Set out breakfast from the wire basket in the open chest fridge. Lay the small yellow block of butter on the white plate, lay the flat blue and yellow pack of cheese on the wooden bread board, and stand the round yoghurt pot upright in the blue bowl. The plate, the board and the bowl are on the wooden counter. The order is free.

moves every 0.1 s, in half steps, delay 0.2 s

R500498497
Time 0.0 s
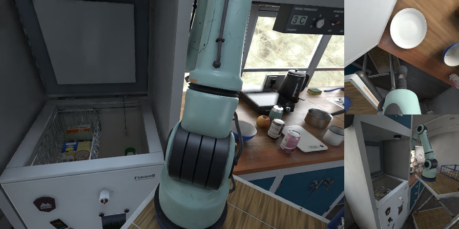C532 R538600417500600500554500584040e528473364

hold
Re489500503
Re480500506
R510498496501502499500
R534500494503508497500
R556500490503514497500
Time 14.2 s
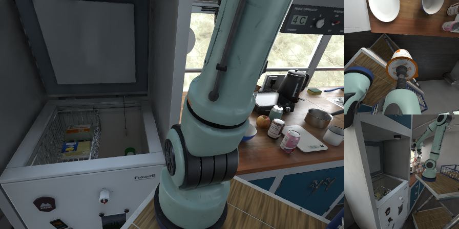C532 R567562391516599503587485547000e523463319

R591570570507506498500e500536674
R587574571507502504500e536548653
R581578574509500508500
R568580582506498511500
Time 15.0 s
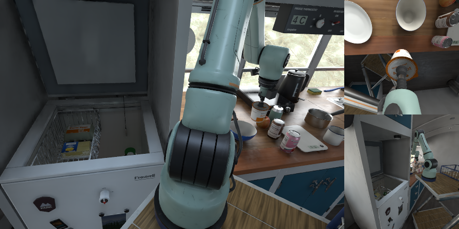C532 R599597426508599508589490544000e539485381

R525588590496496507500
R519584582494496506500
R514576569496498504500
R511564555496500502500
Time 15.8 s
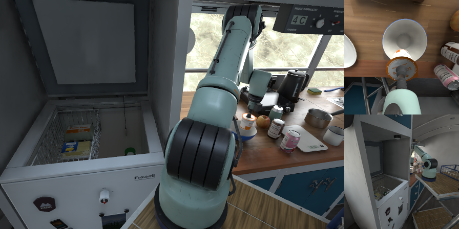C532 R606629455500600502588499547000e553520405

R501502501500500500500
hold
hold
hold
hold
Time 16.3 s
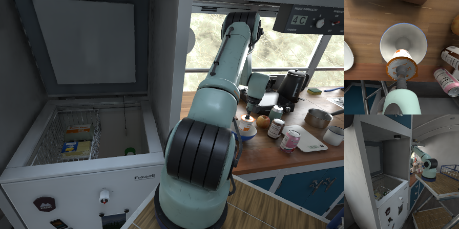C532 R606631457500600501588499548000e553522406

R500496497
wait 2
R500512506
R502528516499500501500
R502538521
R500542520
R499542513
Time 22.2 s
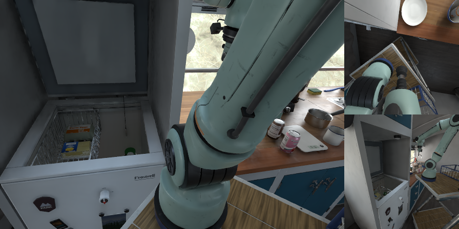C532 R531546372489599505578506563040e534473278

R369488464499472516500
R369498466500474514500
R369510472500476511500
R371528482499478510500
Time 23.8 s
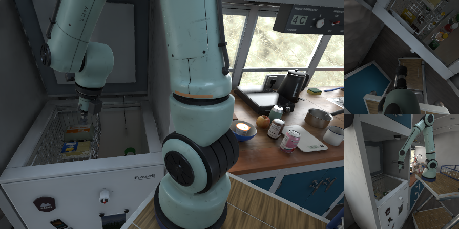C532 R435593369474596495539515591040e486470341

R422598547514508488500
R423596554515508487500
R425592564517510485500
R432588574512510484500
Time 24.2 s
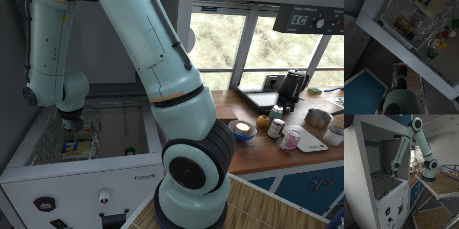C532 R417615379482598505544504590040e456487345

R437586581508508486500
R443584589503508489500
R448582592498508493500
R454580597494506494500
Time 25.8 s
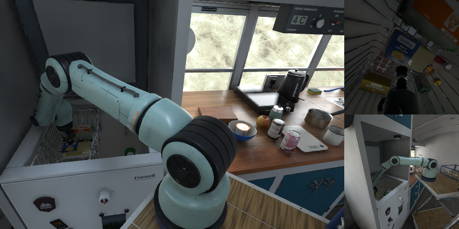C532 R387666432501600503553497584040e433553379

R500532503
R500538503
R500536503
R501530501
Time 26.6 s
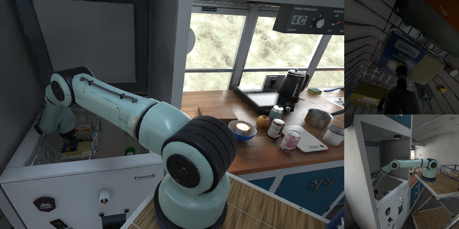C532 R387677433500600503553498585000e434564380

R500506497
R501494496
R501478493503500500500
R500458492
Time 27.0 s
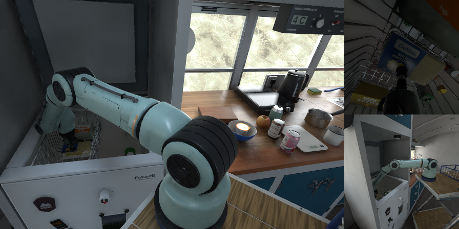C532 R387677432500600502553498585000e434564380

R500446486504500501500
R504434476507500501500
R505424466507500501500
R506416456509500503500
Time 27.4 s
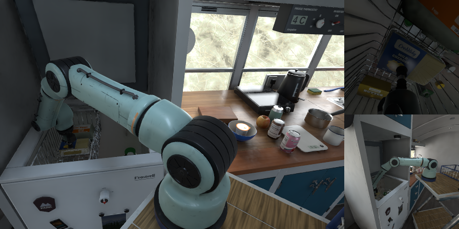C532 R387667429499600506553495584000e432551376

R509412447509500503500
R510410440509498503500
R513412437507498504500
R517414433507498504500
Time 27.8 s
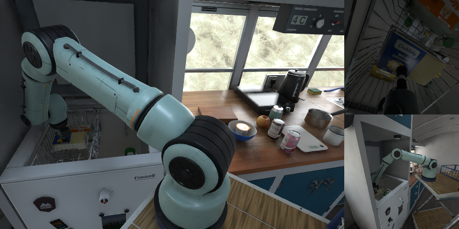C532 R388649418497599512553492584000e432530364

R521418432506498506500
R528424430504498507500
R532430431502496510500
R534438438499494510500
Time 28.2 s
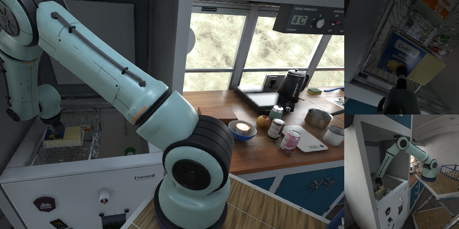C532 R393631403491598516552491585000e436510350

R536446448496494507500
R534454455496496507500
R530460462496496507500
R525468471497496506500
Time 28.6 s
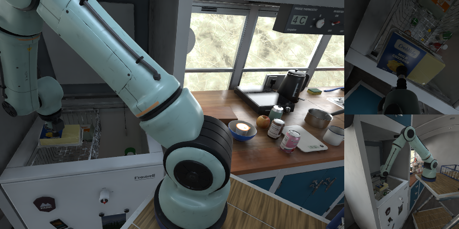C532 R401619391484598513549496587000e446495344

R519476480497498503500
R512486487
R504492496
hold
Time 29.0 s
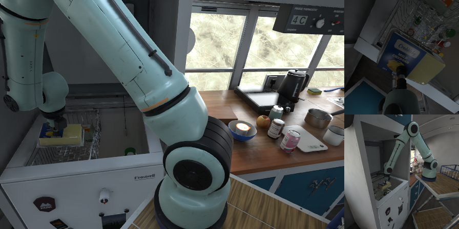C532 R405615386481598511548500588000e452489343

hold
R503496500501500501500
hold
R510490493499498501500
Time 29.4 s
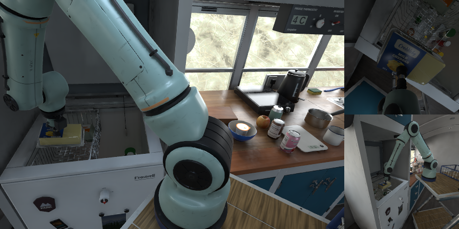C532 R405615386480597511548500588000e452489343

R525478480496496504500
R543462464493494507500
R558448453490492507500
R571436446487490507500
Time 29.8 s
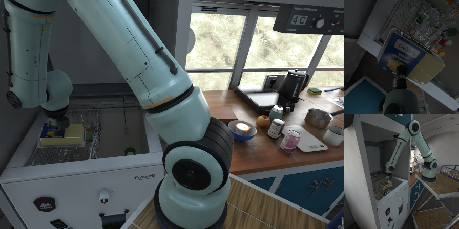C532 R410610382477597507546504589000e460484344

R583424439486490509500
R595414438485490507500
R601408444486490503500
R599402451486492500500
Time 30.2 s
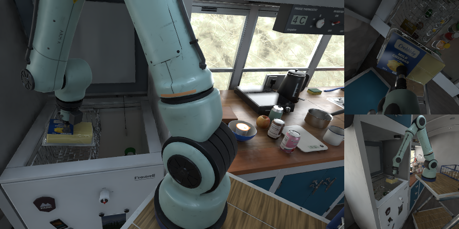C532 R428595369471596495538516591000e486470342

R599400457487494499500
R600400462489496497500
R601398464491498495500
R603400468493502493500e603510377
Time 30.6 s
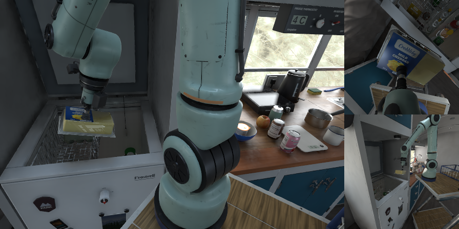C532 R450573360471595485535524591000e513463319

R607404472494504492500
R615412477496506490500
R623422482496512490500
R629436493497514489500
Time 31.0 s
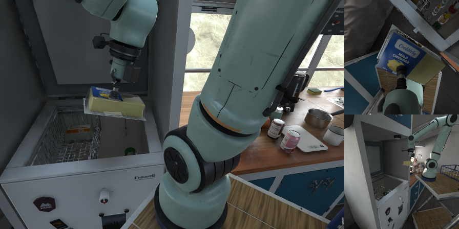C532 R474553354476595482539526588000e534467292

R635452507498518487500
R639470519497520486500e499520455
R641486529498522484500
R639500536502524480500
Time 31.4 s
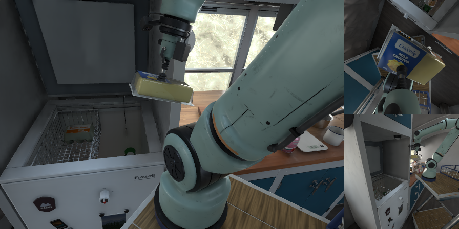C532 R504543355481597483552525582000e541475276

R638508541505526477500
R636518549509528476500
R629528559512528473500
R620540568512526470500
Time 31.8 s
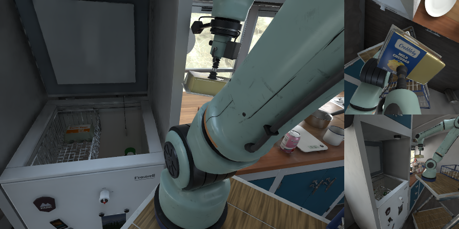C532 R535545364493599489570513570000e535472279

R612552574511522469500
R604562580509518470500
R597568581511512474500
R590572583512506478500
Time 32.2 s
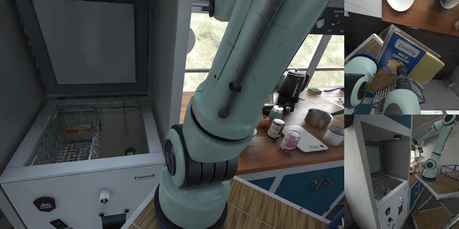C532 R559557381513599495582492557000e526464304

R586576587512502484500
R581578591514498491500e483526686
R576578594517492497500e511542668
R567576600516488504500e544550642
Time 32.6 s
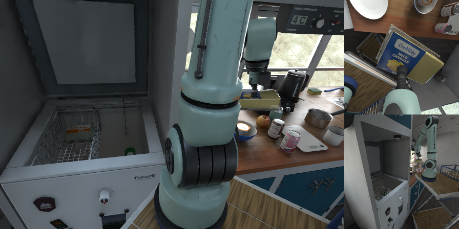C532 R578575400523597504582479554000e520466344

R555574608514486508500e571556617
R542574615512484514500
R527574620507484515500
R516574623503486514500
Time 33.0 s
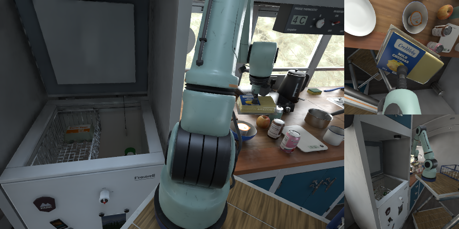C532 R590592424515598515577479560000e533478371

R506572624500486511500
R497570625499486510500
R490570626496488507500
R486570622494490506500
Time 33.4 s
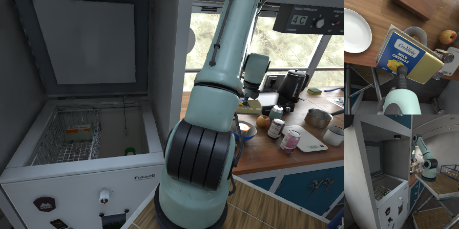C532 R591609452504599515572487568000e546496390

R482568618493490504500
R480564608494492503500
R480558594494494500500
R482548577496496499500
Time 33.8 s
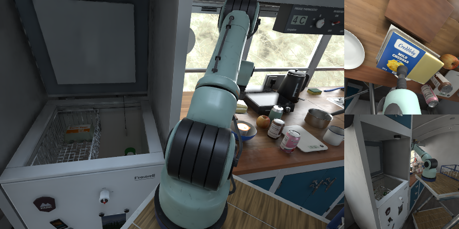C532 R587624478499600509567494574000e548521407

R485540563496496499500
R486532547
R491522533
R496510518501500499500
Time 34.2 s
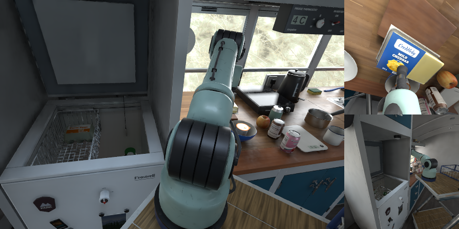C532 R584634492499600505565497576000e547540415

hold
hold
R500496497
hold
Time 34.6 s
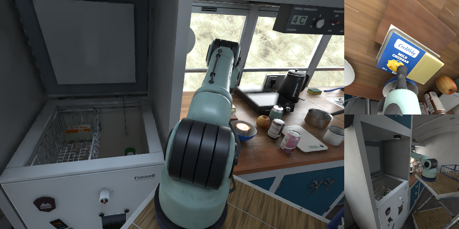C532 R583636495500600505565496576000e546544417

R499500504500498500500
R495510514499498499500
R491520521499498499500
R489524526
R491524524500498500500
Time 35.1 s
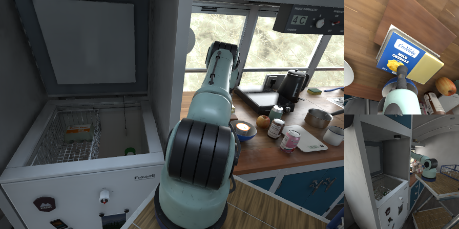C532 R582639497500600504564497577000e546551418

R492524517
R496520510501500499500
R500516506
R500514503
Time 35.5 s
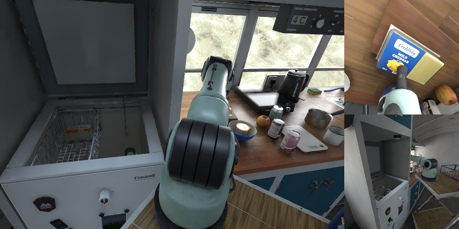C532 R580645502500600503563498577000e544564420

R500514500500500500500
R500508500
hold
hold
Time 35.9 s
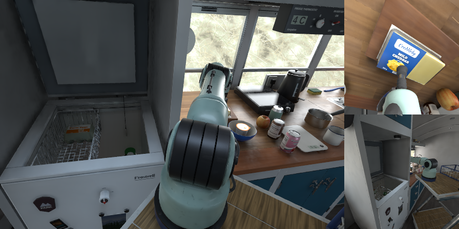C532 R580648503501600503563497577000e544568420

R500504497499500501530
R500502497
R500498497
R500494497
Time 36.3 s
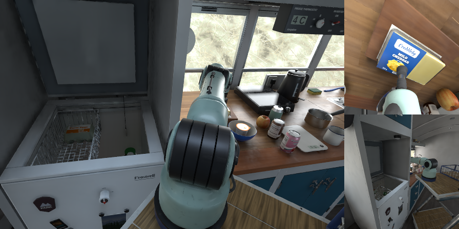C532 R580648503501600503563497577000e544569420

R498484496
R500476494
R504468490
R507462481503500503500
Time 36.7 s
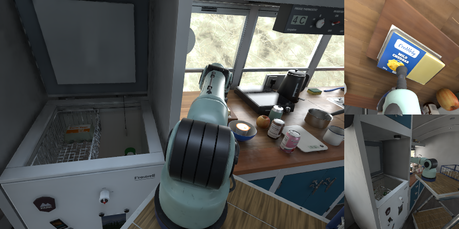C532 R580646503500600503563498577040e544566420

R512454467504498504500
R519446451504498504500
R522438433507500504500
R525436416507502504500
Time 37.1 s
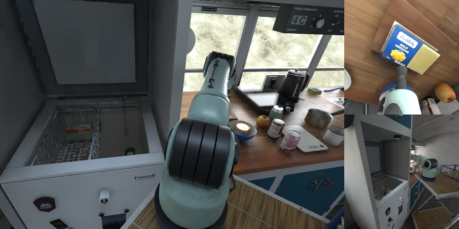C532 R582638498498600505563497578040e547546417

R526434406507502501500
R523436403506502500500
R522438402506502500500
R519440402504504498500
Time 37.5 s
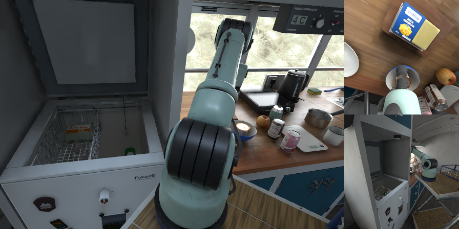C532 R588624480497599511564493577040e551518405

R515440403504504496500
R511442408504504496500
R509448418503504494500
R505456428501504493500
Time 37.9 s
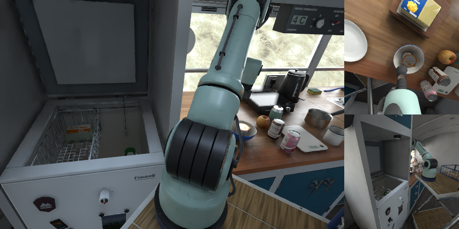C532 R591611458500599516566488575040e550499391

R501464441500504494500
R500470453501502496500
R499482475500500497500
hold
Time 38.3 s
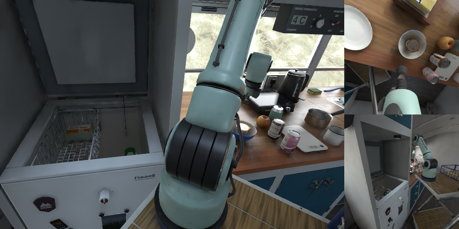C532 R592602444505598517567484572040e546488382

hold
R500498497
hold
Re489504509
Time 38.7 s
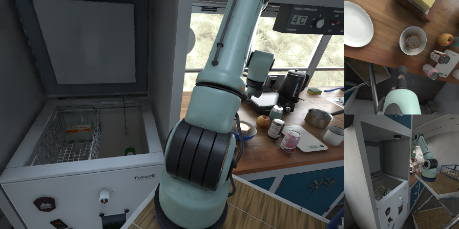C532 R592601442505598517567484572040e545488381

Re481506515
R500494494
R499482475500502497500
R496466449501504493500
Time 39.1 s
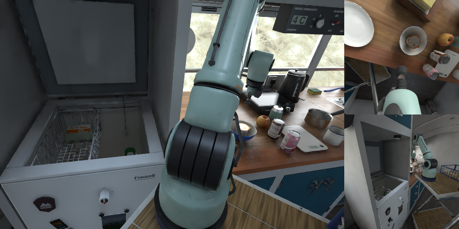C532 R592601441505598517567484572040e543488383

R488450428501506490500
R484438413498506487500
R469430405495506485500
R457424403493506485500
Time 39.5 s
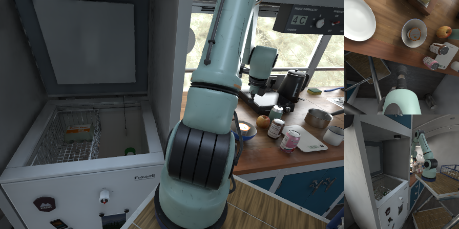C532 R590591427513598517568479570040e534478371

R444420408491502489500
R436420411491500492500
R429420415494496497500
R423422421497492503500
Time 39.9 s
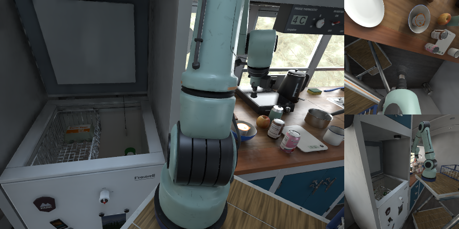C532 R578574407522597511568476570040e520466345

R420424424497486509500
R415424427499480516500
R408430431500476520500
R402436434499472524500
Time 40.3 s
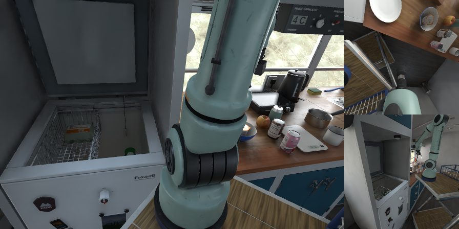C532 R560557390515598513561481576040e526464305

R394446440498466526500
R386456446496462524500
R380464449494462524500
R376472453495462523500e545524471
